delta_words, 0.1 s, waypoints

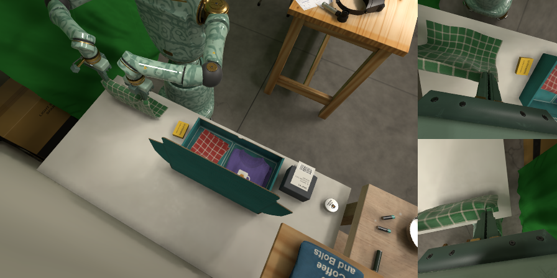R -457 899 688, 0 100 0, -88 0 48, 2. L -267 897 587, 0 100 0, 88 0 -47, 2. Base. Camera 1864, 2 92 39, 100 -2 0

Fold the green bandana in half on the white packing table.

R left 2 down 2 near 3 tipaway 0 open 1 L left 1 down 2 near 4 tipaway 0 open 1 B500500500
